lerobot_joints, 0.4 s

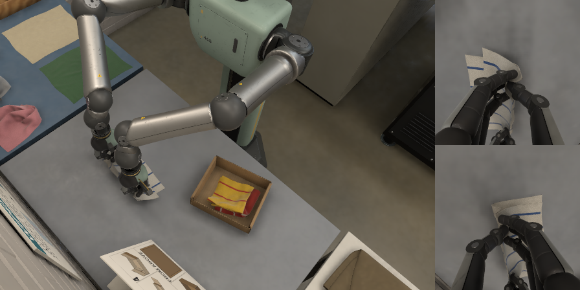R joints 104 16 -122 80 -64 17 -12, 605 -113 49, 2 0 -100, -97 23 -1, 0, tips 0 -7 146, 23 -6 143, 0 10 149, -23 -2 145. L joints 101 4 -121 63 -66 22 -41, 638 52 51, 2 0 -100, 98 -22 2, 0, tips 0 7 146, 23 8 143, 0 -9 149, -23 2 146. Torso joints 681. Base. Camera 903 499 1202, -44 -26 -86, -62 78 8
{"right_j1.pos": 104.3, "right_j2.pos": 15.8, "right_j3.pos": -121.9, "right_j4.pos": 80.3, "right_j5.pos": -63.8, "right_j6.pos": 17.1, "right_j7.pos": -11.9, "right_grip.pos": 0, "right_thumb_x.pos": 0.0, "right_thumb_y.pos": -7.0, "right_thumb_z.pos": 145.8, "right_index_x.pos": 23.0, "right_index_y.pos": -6.2, "right_index_z.pos": 143.0, "right_middle_x.pos": 0.0, "right_middle_y.pos": 9.9, "right_middle_z.pos": 148.6, "right_ring_x.pos": -23.0, "right_ring_y.pos": -2.1, "right_ring_z.pos": 145.1, "left_j1.pos": 101.1, "left_j2.pos": 3.7, "left_j3.pos": -121.1, "left_j4.pos": 63.5, "left_j5.pos": -66.4, "left_j6.pos": 22.2, "left_j7.pos": -41.0, "left_grip.pos": 0, "left_thumb_x.pos": 0.0, "left_thumb_y.pos": 7.1, "left_thumb_z.pos": 145.6, "left_index_x.pos": 23.0, "left_index_y.pos": 7.5, "left_index_z.pos": 143.1, "left_middle_x.pos": 0.0, "left_middle_y.pos": -9.3, "left_middle_z.pos": 148.9, "left_ring_x.pos": -23.0, "left_ring_y.pos": 2.3, "left_ring_z.pos": 145.7, "t1.pos": 680.7, "forward.pos": 0.0, "left.pos": 0.0, "turn_left.pos": 0.0}

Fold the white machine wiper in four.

{"right_j1.pos": 104.5, "right_j2.pos": 15.8, "right_j3.pos": -121.8, "right_j4.pos": 80.3, "right_j5.pos": -64.1, "right_j6.pos": 17.4, "right_j7.pos": -11.9, "right_grip.pos": 0, "right_thumb_x.pos": 0.0, "right_thumb_y.pos": 11.1, "right_thumb_z.pos": 136.6, "right_index_x.pos": 23.0, "right_index_y.pos": -6.6, "right_index_z.pos": 142.8, "right_middle_x.pos": 0.0, "right_middle_y.pos": -5.5, "right_middle_z.pos": 142.6, "right_ring_x.pos": -23.0, "right_ring_y.pos": -7.0, "right_ring_z.pos": 142.8, "left_j1.pos": 101.3, "left_j2.pos": 3.7, "left_j3.pos": -121.0, "left_j4.pos": 63.6, "left_j5.pos": -66.7, "left_j6.pos": 22.3, "left_j7.pos": -41.0, "left_grip.pos": 0, "left_thumb_x.pos": 0.0, "left_thumb_y.pos": -10.6, "left_thumb_z.pos": 136.2, "left_index_x.pos": 23.0, "left_index_y.pos": 7.6, "left_index_z.pos": 142.9, "left_middle_x.pos": 0.0, "left_middle_y.pos": 5.7, "left_middle_z.pos": 143.1, "left_ring_x.pos": -23.0, "left_ring_y.pos": 7.8, "left_ring_z.pos": 143.0, "t1.pos": 680.7, "forward.pos": 0.0, "left.pos": 0.0, "turn_left.pos": 0.0}
